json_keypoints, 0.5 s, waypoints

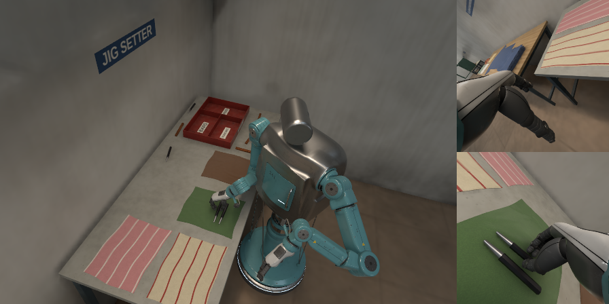R 356 -180 18, 0 0 -100, 63 -78 0, 17, tips 15 31 125, 21 62 125, 4 62 126. L 426 271 162, 0 0 -100, -100 -1 0, 96, tips 15 12 123, 21 -106 124, 4 -106 125. Base. Camera 974 597 1292, -49 -57 -66, -80 60 6
{"right": {"points": [355.6, -179.9, 138.2, 344.3, -165.5, 18.2, 367.4, -194.2, 18.2], "thumb": [15.0, 30.5, 124.9], "index": [20.8, 62.3, 125.5], "middle": [4.3, 62.4, 125.6]}, "left": {"points": [425.7, 271.3, 282.4, 367.5, 270.9, 162.5, 483.5, 271.8, 162.4], "thumb": [15.2, 12.0, 123.1], "index": [21.2, -105.6, 124.3], "middle": [4.1, -106.2, 125.3]}, "base": [0.0, 0.0, 0.000]}

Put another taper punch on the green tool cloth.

{"right": {"points": [370.4, -210.2, 176.6, 356.5, -194.1, 56.6, 385.0, -226.1, 56.6], "thumb": [14.9, 27.0, 124.9], "index": [20.8, 65.7, 125.5], "middle": [4.3, 65.8, 125.6]}, "left": {"points": [425.5, 271.1, 282.6, 367.3, 270.8, 162.7, 483.3, 271.6, 162.6]}, "base": [0.1, 0.2, 0.000]}
